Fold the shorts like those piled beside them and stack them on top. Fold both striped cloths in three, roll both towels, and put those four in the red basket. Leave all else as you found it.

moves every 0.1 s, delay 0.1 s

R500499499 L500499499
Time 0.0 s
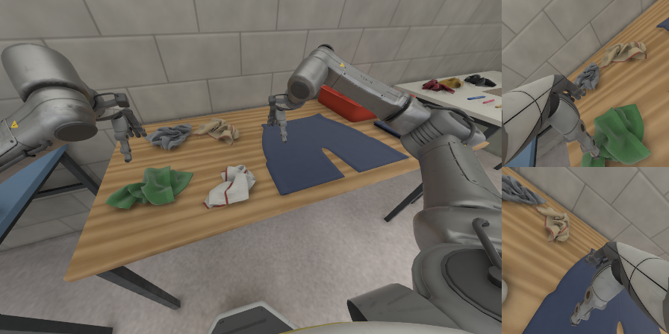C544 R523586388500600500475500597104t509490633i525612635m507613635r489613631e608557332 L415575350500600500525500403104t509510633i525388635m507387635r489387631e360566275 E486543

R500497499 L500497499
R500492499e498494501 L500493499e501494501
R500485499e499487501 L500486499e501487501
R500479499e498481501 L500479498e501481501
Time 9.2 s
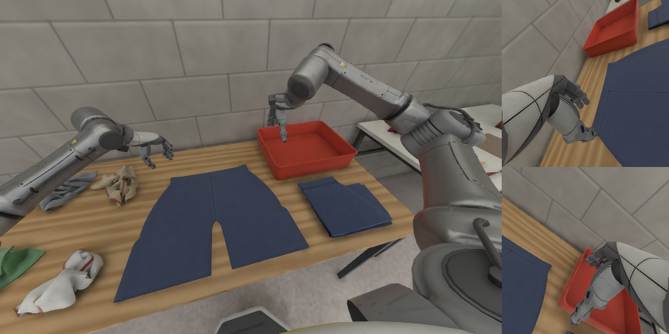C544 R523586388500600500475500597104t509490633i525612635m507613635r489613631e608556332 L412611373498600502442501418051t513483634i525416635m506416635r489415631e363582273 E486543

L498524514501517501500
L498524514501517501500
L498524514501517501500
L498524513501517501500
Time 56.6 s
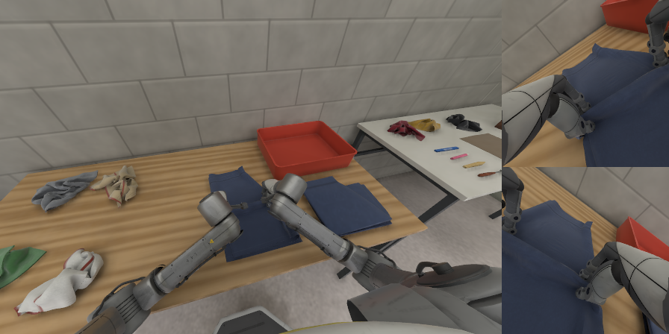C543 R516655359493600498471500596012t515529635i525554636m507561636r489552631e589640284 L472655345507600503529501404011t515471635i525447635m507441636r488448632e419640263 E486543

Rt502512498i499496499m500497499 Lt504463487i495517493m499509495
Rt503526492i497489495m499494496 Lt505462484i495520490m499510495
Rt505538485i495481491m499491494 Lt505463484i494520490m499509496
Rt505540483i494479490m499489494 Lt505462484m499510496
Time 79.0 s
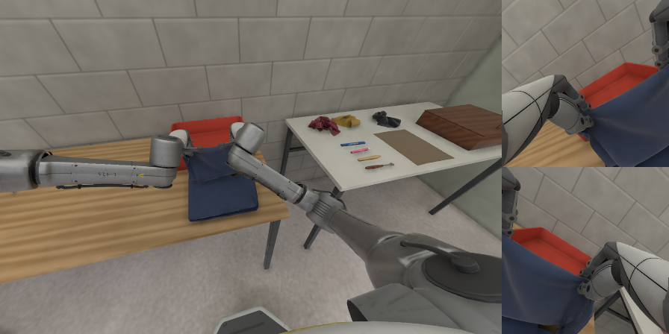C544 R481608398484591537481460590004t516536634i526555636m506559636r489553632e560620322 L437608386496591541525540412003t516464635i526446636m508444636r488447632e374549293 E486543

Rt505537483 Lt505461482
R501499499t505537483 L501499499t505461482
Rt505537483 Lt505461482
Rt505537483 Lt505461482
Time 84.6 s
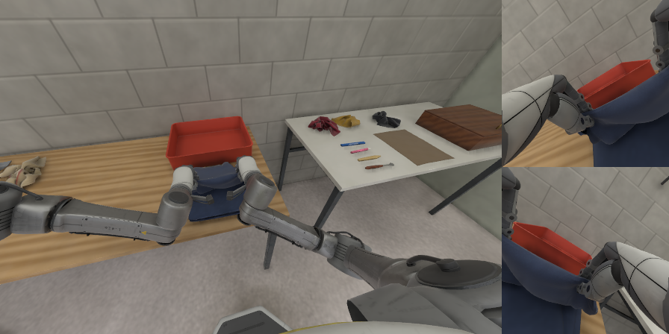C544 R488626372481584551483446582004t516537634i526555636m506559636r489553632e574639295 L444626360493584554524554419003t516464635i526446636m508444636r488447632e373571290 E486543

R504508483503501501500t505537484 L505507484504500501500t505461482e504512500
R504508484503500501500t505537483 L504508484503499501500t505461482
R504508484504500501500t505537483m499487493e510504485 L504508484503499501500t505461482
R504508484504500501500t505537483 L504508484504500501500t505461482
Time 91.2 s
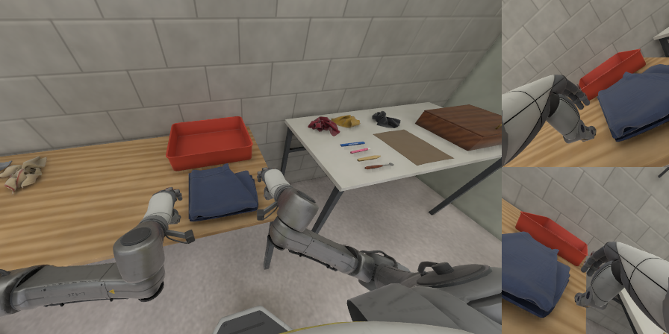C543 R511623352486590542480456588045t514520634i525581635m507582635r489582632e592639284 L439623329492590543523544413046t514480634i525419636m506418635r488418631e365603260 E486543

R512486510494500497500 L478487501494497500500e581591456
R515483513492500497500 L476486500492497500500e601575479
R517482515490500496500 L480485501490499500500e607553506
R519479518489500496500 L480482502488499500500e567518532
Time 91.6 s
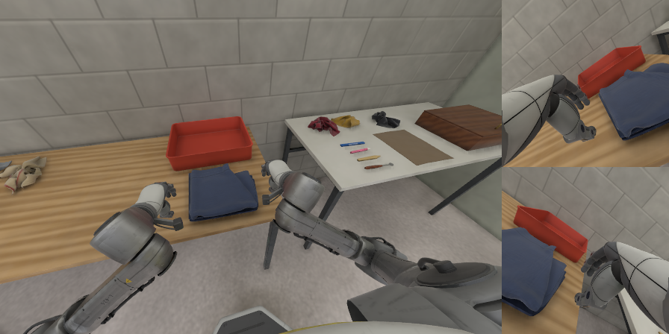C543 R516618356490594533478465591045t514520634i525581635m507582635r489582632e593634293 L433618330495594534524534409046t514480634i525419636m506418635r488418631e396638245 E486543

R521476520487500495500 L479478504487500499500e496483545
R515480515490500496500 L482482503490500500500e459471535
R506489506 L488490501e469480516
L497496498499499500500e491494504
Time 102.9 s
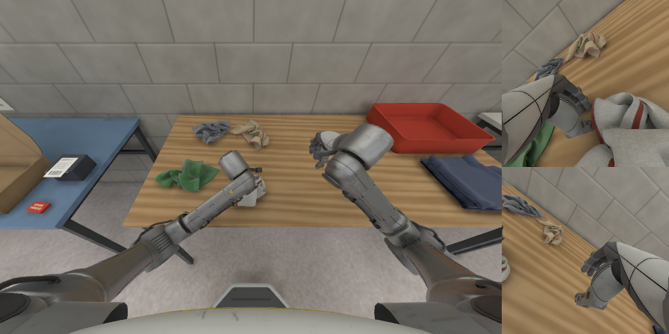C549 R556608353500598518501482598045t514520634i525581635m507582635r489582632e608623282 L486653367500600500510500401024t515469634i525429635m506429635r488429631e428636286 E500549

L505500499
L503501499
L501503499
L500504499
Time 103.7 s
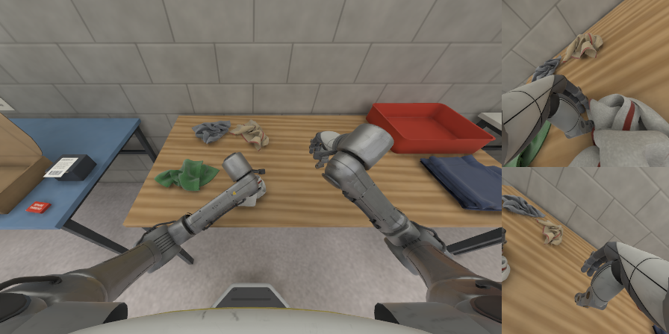C549 R556608353500598518501482598045t514520634i525581635m507582635r489582632e608623282 L488655367500600500510500401024t515469634i525429635m506429635r488429631e430636286 E500549

Lt501496500i500504500m500505500r500505500
Lr500505500
Lt501496500i500504500m500505500r500505500
Lt500497500i500504500m500505500r500505500
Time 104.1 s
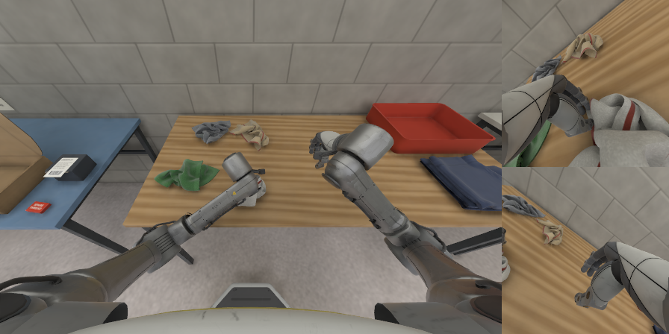C549 R556608353500598518501482598045t514520634i525581635m507582635r489582632e608623282 L488655367500600500510500401017t516466634i525433635m506434635r488434631e430636286 E500549

Lt500497500i500504500m500505500r500505500
Lt500497500i500504500m500505500r500505500
Lt501496500i500504500m500505500r500506500
Li500504500m500505500r500506500
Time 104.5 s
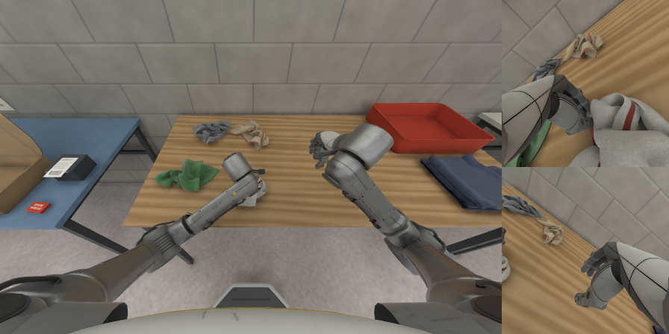C549 R556608353500598518501482598045t514520634i525581635m507582635r489582632e608623282 L488655367500600500510500401008t516463634i525437635m506440635r488440632e430636286 E500549

Lt501496500i500504500m500505500r500506500
Lt501496500i500505500m500505500r500506500
Lt501496500i500505500m500505500
Lt501496500i500505500m500504500
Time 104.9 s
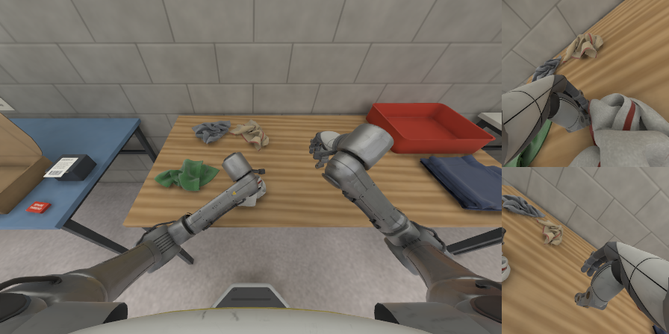C549 R556608353500598518501482598045t514520634i525581635m507582635r489582632e608623282 L488654367500600500510500401000t517459634i525441636m506446636r488447632e430636286 E500549

Lt501495500i500506499
Lt501494500i500507499
Lt501493499
Lt501490497i498506498m500503498
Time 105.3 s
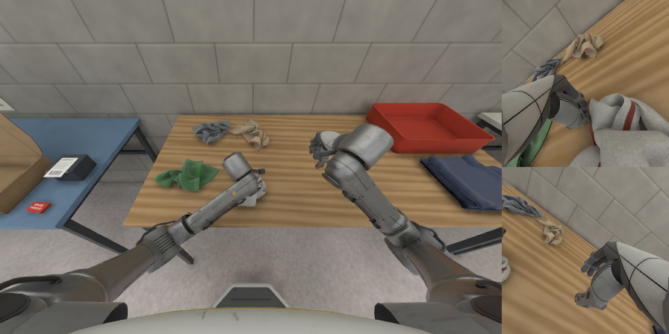C549 R556608353500598518501482598045t514520634i525581635m507582635r489582632e608623282 L488654367500600500510500401000t517457636i526445636m507448636r488449632e430636286 E500549

Lt503476491i496513495m499507496
Lt505464483i494520491m499510494
Lt505462480i493522489m499510494
Lt504466482m499509495
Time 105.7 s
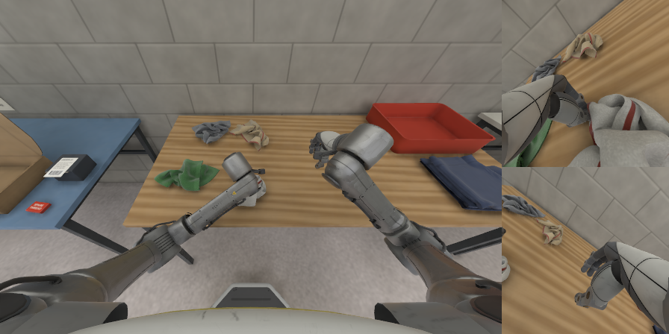C549 R556608353500598518501482598045t514520634i525581635m507582635r489582632e608623282 L488655367500600500510500401000t518452634i525447635m507451634r488449632e430636286 E500549

Lt504467482i494520490
Lt504469483
Lt504469483
Lt504469483m499505497
Lt504469483
Lt504469483
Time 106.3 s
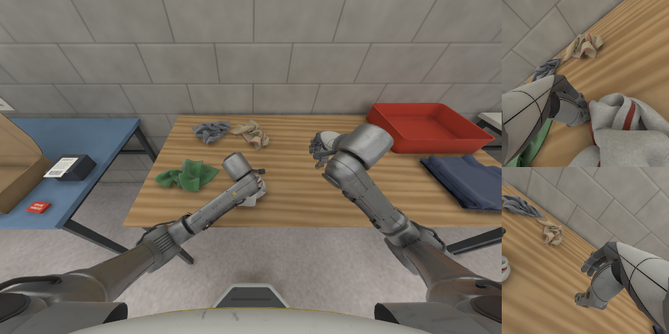C549 R556608353500598518501482598045t514520634i525581635m507582635r489582632e608623282 L488654367500600500510500401000t519450633i526445636m506454633r488449632e430636286 E500549

Lt504469483
Lt504469483
Lt504469483
Lt504469483
Lt504469483
Lt504469483
L498501499t504469483
L496497500t504469483
L493492501t504469483
L492488502t504469483
L492486502t504469483e493494507
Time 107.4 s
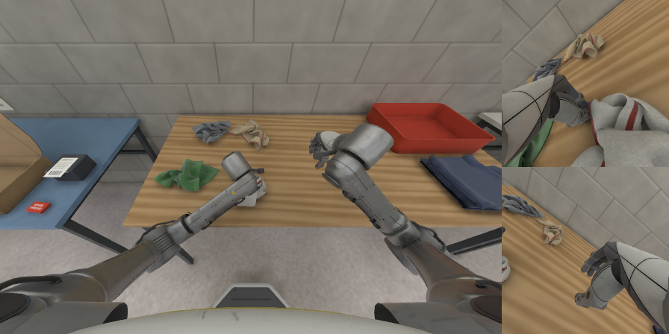C549 R556608353500598518501482598045t514520634i525581635m507582635r489582632e608623282 L487653367500600500510500401000t519450633i526445636m507454633r488449632e429636286 E500549

L493482502502501500500t504469483
L494477502504502500500t504469483
L494475502505502500500t504469483
L494475502505502500500t499504501i498501499m500491502r500496500
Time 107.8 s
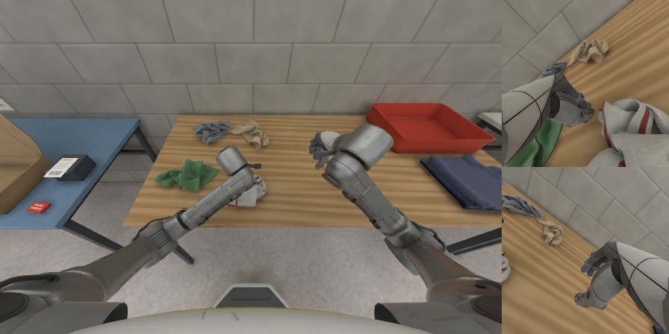C549 R556608353500598518501482598045t514520634i525581635m507582635r489582632e608623282 L485646368500600502509503400000t519450633i526445636m507454633r488449632e426634289 E500549

L494475503505502501500
L495475503505502501500
L495475502505501500500t501494497i498508497m499496502
L494477502504501500500
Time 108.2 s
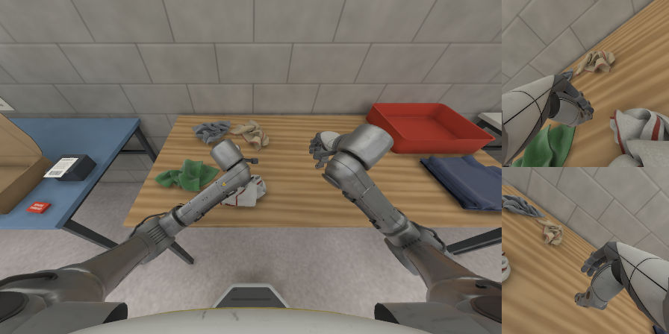C549 R556608353500598518501482598045t514520634i525581635m507582635r489582632e608623282 L482636370499600510506510401000t518451634i526442636m506451632r488445632e424632291 E500549

L496485501503501500500t500500499i499505498m500495502
Lt500501500i499504499m500495503
Lt500501500
Lt500501500
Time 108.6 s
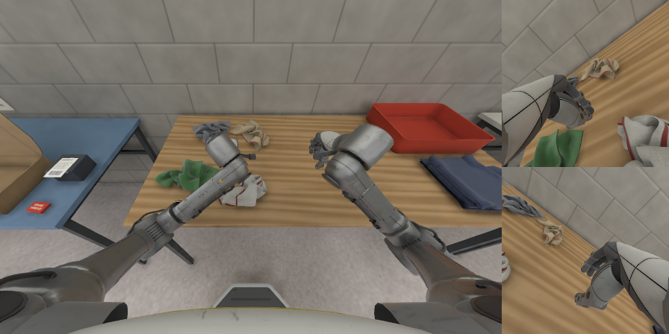C549 R556608353500598518501482598045t514520634i525581635m507582635r489582632e608623282 L481630371499599514505514401000t518451633i526442637m506450633r488445632e424631293 E500549

Lt500501500i499503499
L500504498499501500500t499508501i500497500m500490503r500494500
L501509496498501500500t497520502i501486502m500484503r500485501
L501512496498501500500t496526501i501478501m500476502r500481500e497502498
L502511496498502500500t497521500i500480500m500484500r500481499
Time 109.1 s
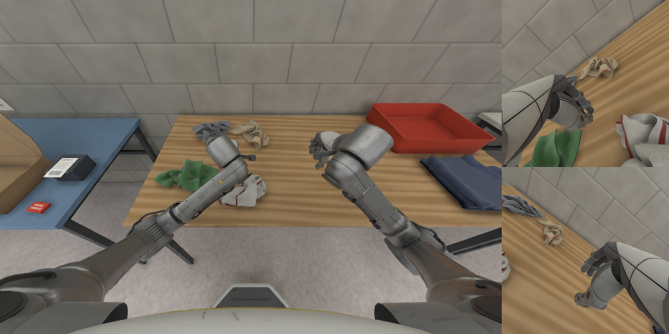C549 R556608353500598518501482598045t514520634i525581635m507582635r489582632e608623282 L481632370499599513504513401004t517459634i526438637m506440636r488439632e423631292 E500549

L501511496497502500500i499488498m500486499
L502511495497502500500i499496498
L502512495498501500500t500501500i499499499
L502511496498501500500m501499500
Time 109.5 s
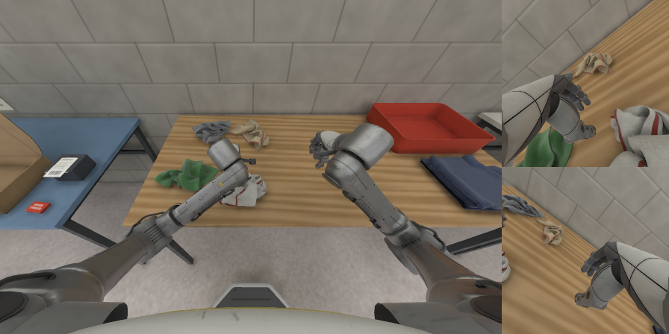C549 R556608353500598518501482598045t514520634i525581635m507582635r489582632e608623282 L482637369499600509501509400044t514480634i526419636m506420636r488420631e423632291 E500549

L502511496498502499500
L502511496498502499500t500499500i499501500
L501512496497502500500
L501511496
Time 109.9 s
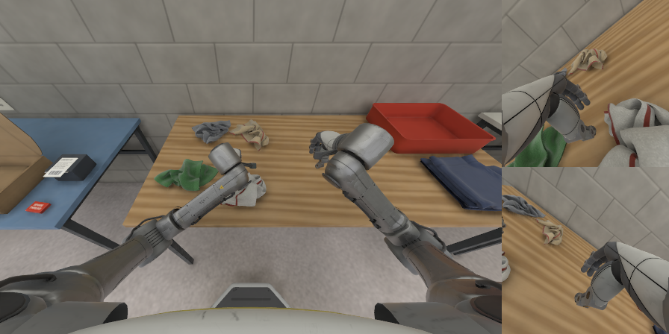C549 R556608353500598518501482598045t514520634i525581635m507582635r489582632e608623282 L483642367500600506499506400045t514480634i525419636m506419636r488420631e422633289 E500549

L501511496499501500500
L501510497
L500510498
L500510499
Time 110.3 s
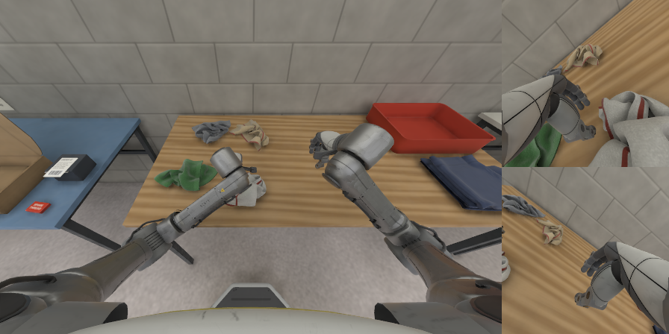C549 R556608353500598518501482598045t514520634i525581635m507582635r489582632e608623282 L484647366500600504498504400044t514479634i524420636m507419636r488420631e422634287 E500549

L500511499
L501510498
L503506498
L506502498
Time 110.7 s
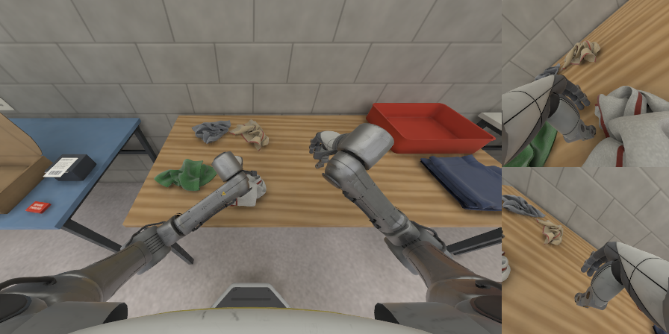C549 R556608353500598518501482598045t514520634i525581635m507582635r489582632e608623282 L485651366500600504498504400044t514479634i524420636m507419636r488420631e422636285 E500549

L508500498
L508500498
L508499499e504497504
L508499499
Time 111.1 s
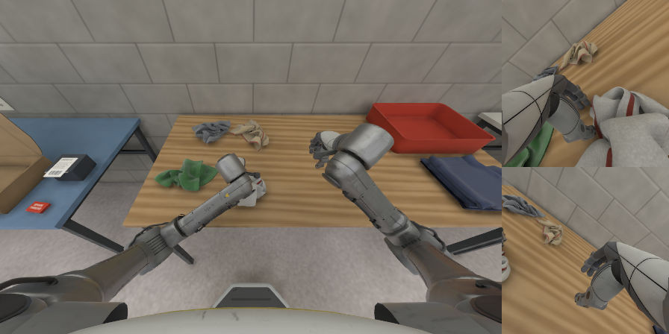C549 R556608353500598518501482598045t514520634i525581635m507582635r489582632e608623282 L488652365500600504498504400044t514479634i524420636m507419636r488420631e425636285 E500549

L507500498
L507501497
L504502498
L501504499
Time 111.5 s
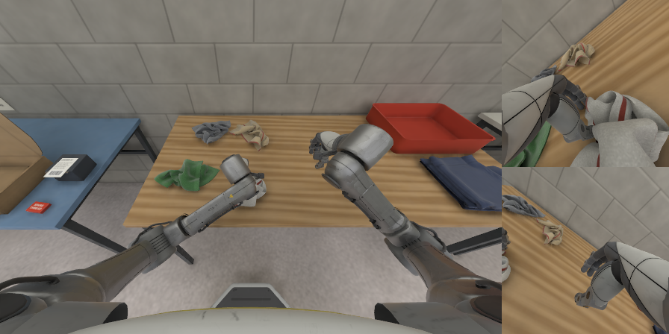C549 R556608353500598518501482598045t514520634i525581635m507582635r489582632e608623282 L491653365500600504498504400044t514479634i524420636m507419636r488420631e427636286 E500549

L499505500
L499504499
L499502499
hold
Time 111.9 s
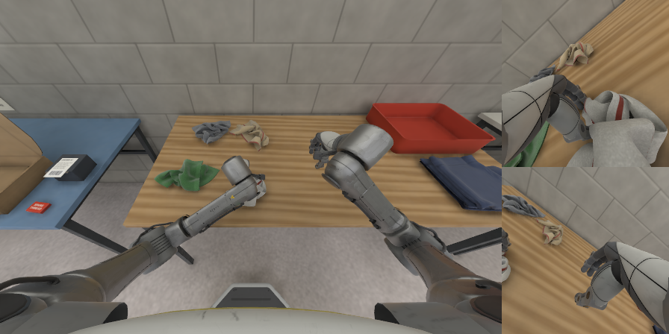C549 R556608353500598518501482598045t514520634i525581635m507582635r489582632e608623282 L491655365500600504498504400043t514479634i524420636m507419636r488420631e427636285 E500549

hold
Lt500498501i500505500m500504500r500503500
Lt501496501i500506500m500505500r500504500
Li500506500m500506500r500504500
Lt501495500i500506500m500506500r500504500
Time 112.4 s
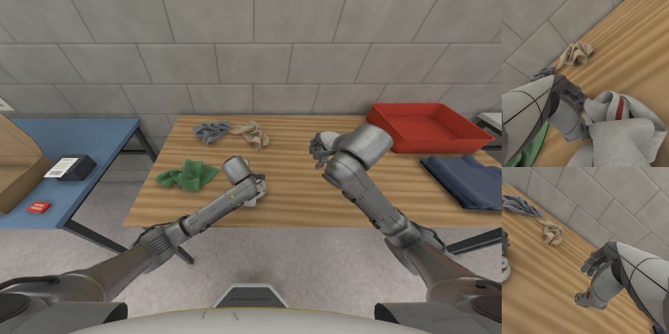C549 R556608353500598518501482598045t514520634i525581635m507582635r489582632e608623282 L491655365500600503498503400039t514478634i524424636m507423636r488422631e427636286 E500549

Lt501494500i500506500m500506500r500504500
Lt501493500i500506500m500506500r500504500
Lt501493500i500507500m500506500r500504500
Lt501493500i500507500m500506500r500504500
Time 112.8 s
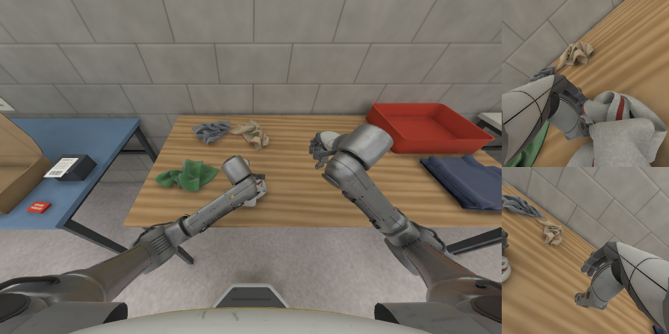C549 R556608354500598518501482598045t514520634i525581635m507582635r489582632e608623282 L491654365500600503498503400028t514475635i524431636m506430636r488427631e427636286 E500549

Lt501493499i500507499m500506499r500504500
Lt501493499i500507499m500506499r500504500
Lt501493500i500507500m500505500r500504500
Li500505500m500504500r500504500
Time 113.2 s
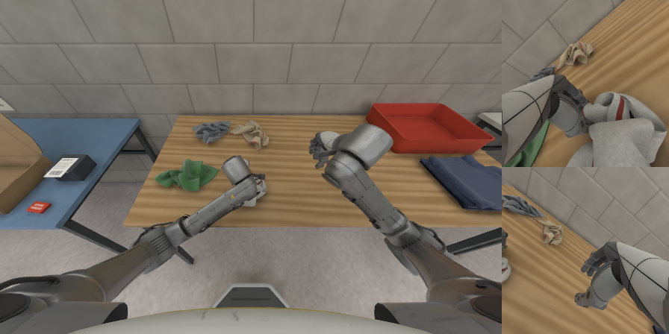C549 R556608354500598518501482598045t514520634i525581635m507582635r489582632e608623282 L491655365500600503498503400015t515469634i525439636m506437635r488432631e427636286 E500549

Lt501494500i500507500m500504501r500504500
Li500508498m500505500r500504500
Lt501497499m500505500r500504500
Lm500506500r500504500
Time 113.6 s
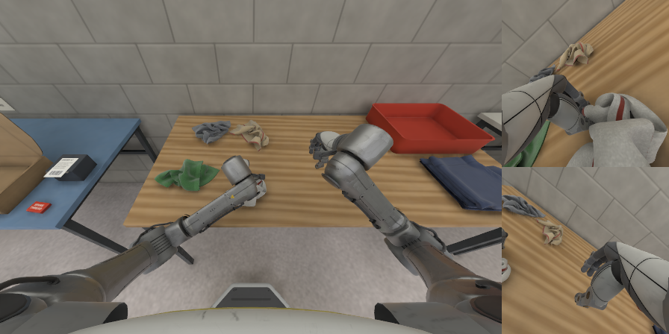C549 R556608354500598518501482598045t514520634i525581635m507582635r489582632e608623282 L491654365500600504498504400007t516466635i525444636m507443636r488437631e427636286 E500549

Lt501490498i498503499m500502499r500505500
L499503499t503476493i497510496m499504497r500508500
Lt504464485i495516492m499507494r500508500
Lt505463482i495520490m499510494
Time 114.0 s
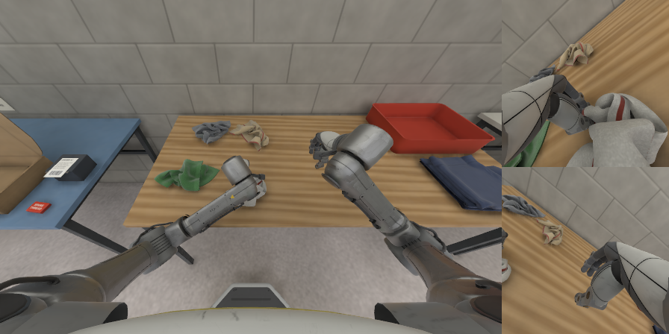C549 R556608353500598518501482598045t514520634i525581635m507582635r489582632e608623282 L491655365500600504498504400002t516463635i525446635m506445635r488443631e427636286 E500549

Lt505463483i494519491
Lt505464483
Lt505464483
Lt505463483i495520490m500512495
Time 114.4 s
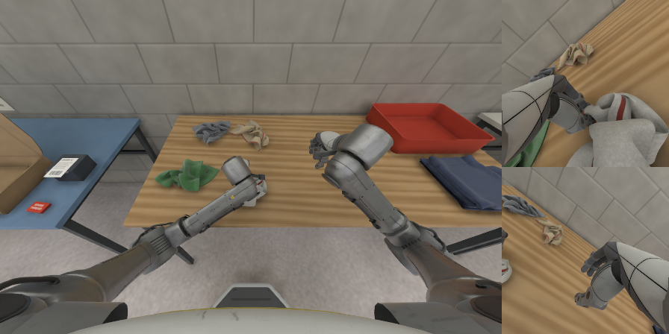C549 R556608353500598518501482598045t514520634i525581635m507582635r489582632e608623282 L492655365500600504498504400000t517462634i525447635m506444635r488449631e427636285 E500549

Lt505463483
Lt505463483
Lt505463483i495521490m499512494
Lt505463483
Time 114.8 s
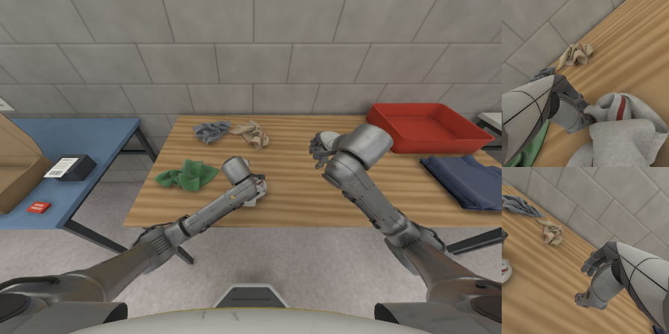C549 R556608354500598518501482598045t514520634i525581635m507582635r489582632e608623282 L492654365500600504498504400000t516462635i524447635m507445636r488449631e427636285 E500549

Lt505462483
Lt505462482
Lt505462482
Lt505462482m497513494
Lt505462482
Lt505461482
Lt505461482
Lt505461482
Lt505461482
L499503499t505461482
Lt505461482
L498500499t505461482
L496496500t505461482
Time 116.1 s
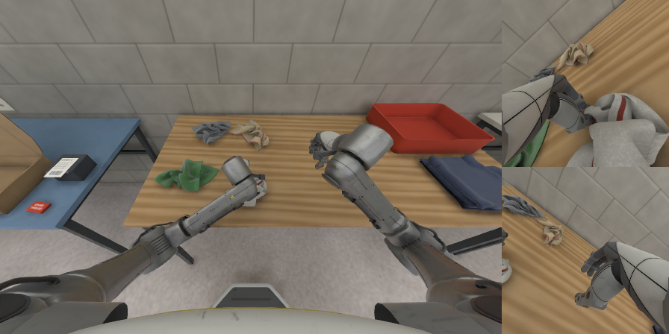C549 R556608353500598518501482598045t514520634i525581635m507582635r489582632e608623282 L492654365500600504498504400000t516462635i525447635m509445636r488449631e427636286 E500549

L495491501t505461481
L494487502t505461482
L495486501t505461482
L495485502501500500500t505461482
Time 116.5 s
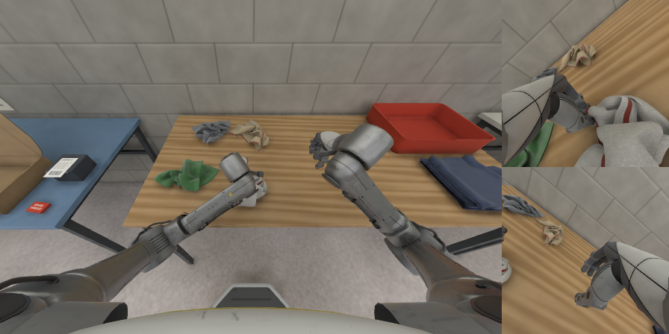C549 R556608353500598518501482598045t514520634i525581635m507582635r489582632e608623282 L490651366500600504498504400000t516462635i525447635m509445636r488449631e426636286 E500549

L495483502502500500500t505461482
L494482502503500500500t505461482
L494483502503500500500t505461482
L495483502t505461482
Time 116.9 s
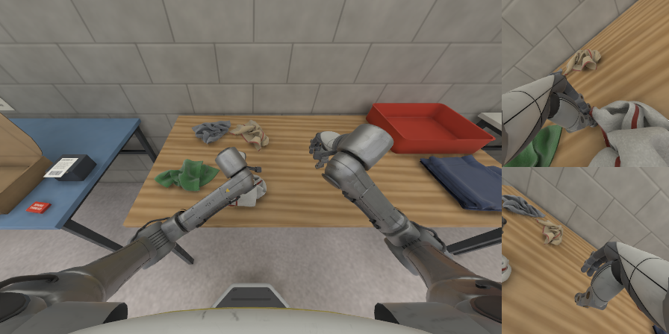C549 R556608353500598518501482598045t514520634i525581635m507582635r489582632e608623282 L488644367500600507498507400000t516462635i525447635m509445637r488449631e425634288 E500549

L496487501502500500500t505461482e496495507
L498493500t505461482
Lt505461482
Lt505461482
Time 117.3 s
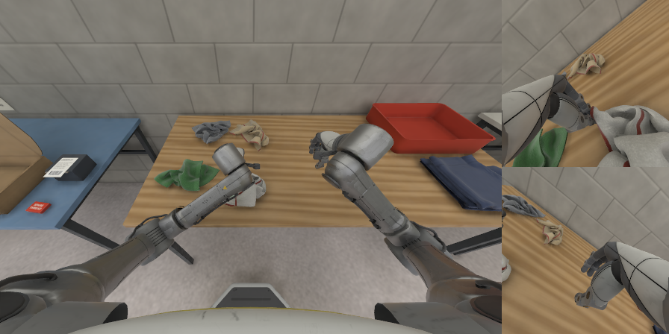C549 R556608353500598518501482598045t514520634i525581635m507582635r489582632e608623282 L487640368500600509498509400000t516462635i525447635m509445637r488449631e424633290 E500549

Lt505461482
L500491499501500500500t505461482
L502476500503501500500t505461482
L504464500505502499500t505461482m496514493
L505460500506503499500t505461482
L505460499507503500500t505461481
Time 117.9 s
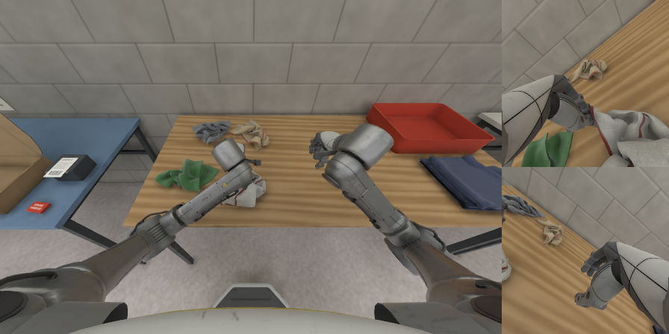C549 R556608353500598518501482598045t514520634i525581635m507582635r489582632e608623282 L488632368500599513496513401000t516462635i525447635m509445637r488449631e425631293 E500549

L505461499506502500500t505461481
L505461500506502500500t505461481e504486518
L504461500506503500500t505461481e503485519
L503461501506503499500t505461481e502485518
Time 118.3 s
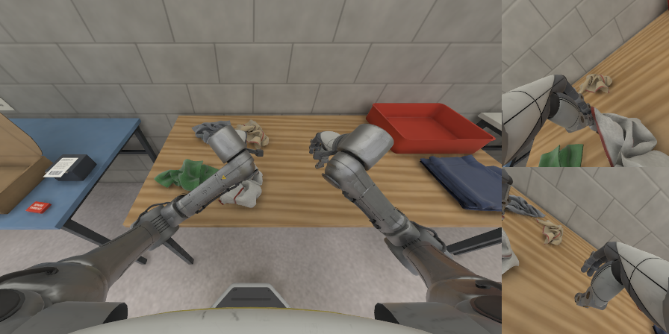C549 R556608353500598518501482598045t514520634i525581635m507582635r489582632e608623282 L490616369501598522493522403000t516462635i525447635m509445637r488449631e427626299 E500549

L501462503506503499500t505461481
L500462505506504499500t505461481
L500463505506504499500t505461481
L500464505507504499500t505461481
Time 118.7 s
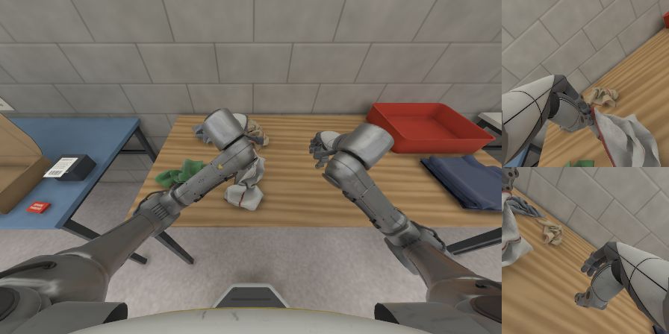C549 R556608353500598518501482598045t514520634i525581635m507582635r489582632e608623282 L491600371503595530488530405000t516462635i525447635m509445637r488449631e428620306 E500549

L499464505507504499500t505461481
L499464505506504499500t505461481
L499463505506504498500t505461481e498482514
L499463505507504498500t505461481e497481514
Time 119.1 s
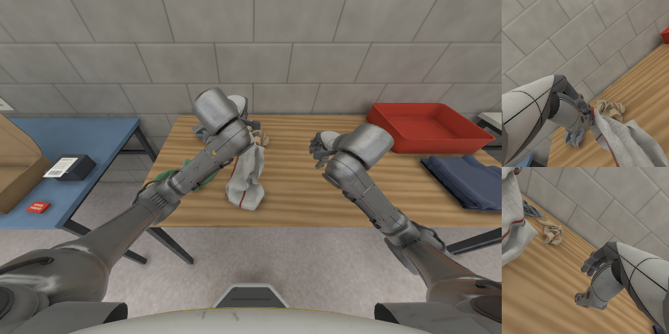C549 R556608353500598518501482598045t514520634i525581635m507582635r489582632e608623282 L492585374507592538484538409000t516462635i525447635m509445637r488449631e429614312 E500549

L499463505507504499500t505461481e497481513
L499463505507504499500t505461481e499482512
L498462506507504498500t505461481e498482512
L496461507507504497500t505461481e497482511
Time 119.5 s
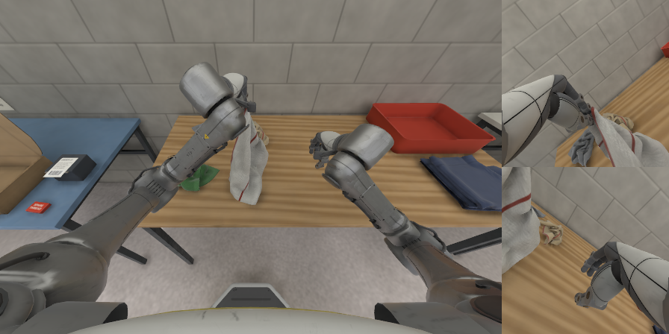C549 R556608353500598518501482598045t514520634i525581635m507582635r489582632e608623282 L492570376510588546479547414000t516462635i525447635m509445637r488449631e428606318 E500549

L496461508507504497500t505461481e496481511
L496460507507504498500t505461481
L496461507507504498500t505461481
L496461507508504497500t505461481
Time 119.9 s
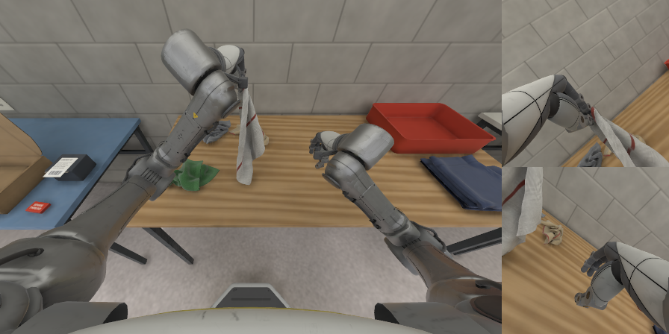C549 R556608353500598518501482598045t514520634i525581635m507582635r489582632e608623282 L491554380516583553476555420000t516462635i525447635m509445637r488449631e427597323 E500549

L496461507508504497500t505461481
L497468505506503498500t505461481
L498484502503502499500t505461481
Lt505461481
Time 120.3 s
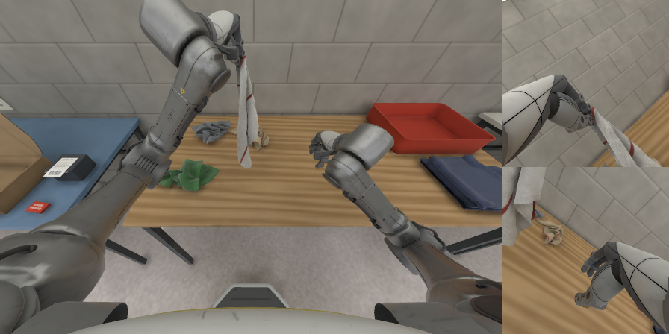C549 R556608353500598518501482598045t514520634i525581635m507582635r489582632e608623282 L490539384522577560474563427000t516462635i525447635m509445637r488449631e426590326 E500549

Lt505461481
L499499498t505461481
Lt505461481
Lt505461481
